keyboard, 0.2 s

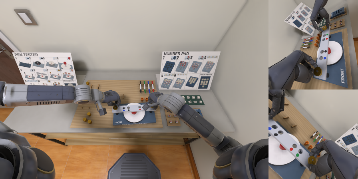R 111 557 313, 0 100 0, -23 0 97, 21, tips 10 28 124, 24 63 125, 7 65 125, -10 40 59, -21 40 54. L -117 553 308, 1 100 1, -77 1 -64, 0, tips 6 -50 118, 24 -60 127, 1 -55 125, -10 -43 56, -22 -42 51. Base. Head 0 52. Camera 675, 0 79 62, 100 0 0

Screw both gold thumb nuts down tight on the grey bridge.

R> e6 x15 thumb 1 1 0 ring 0 1 -2 little 0 1 -1
